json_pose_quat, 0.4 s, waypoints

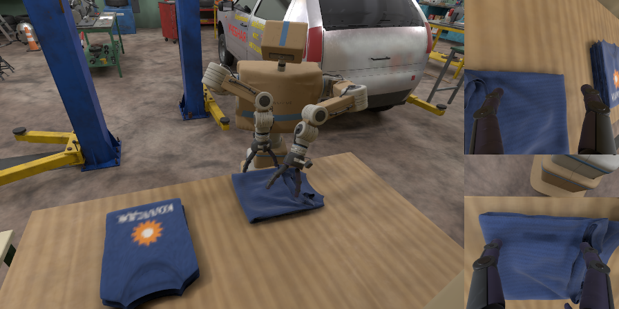R 380 -101 857, 4 4 -100, -27 96 3, 126, tips 0 -75 146, 0 74 147. L 561 -33 892, 51 -33 -79, 23 -83 50, 126, tips 0 75 146, 0 -74 147. Base. Camera 1274 -239 1574, -81 1 -59, 0 100 2
{"right": {"position": [0.380, -0.101, 0.857], "rotation": [0.025, -0.135, 0.990, 0.018], "gripper": 0.126, "thumb": [0.000, -0.075, 0.146], "index": [0.000, 0.074, 0.147]}, "left": {"position": [0.561, -0.033, 0.892], "rotation": [0.224, 0.929, 0.182, 0.230], "gripper": 0.126, "thumb": [0.000, 0.075, 0.146], "index": [0.000, -0.074, 0.147]}, "base": [0.000, 0.000, 0.000]}

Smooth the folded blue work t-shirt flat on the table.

{"right": {"position": [0.379, -0.101, 0.839], "rotation": [0.032, -0.136, 0.990, -0.035]}, "left": {"position": [0.561, -0.033, 0.872], "rotation": [0.223, 0.929, 0.180, 0.234], "index": [0.000, -0.074, 0.146]}}
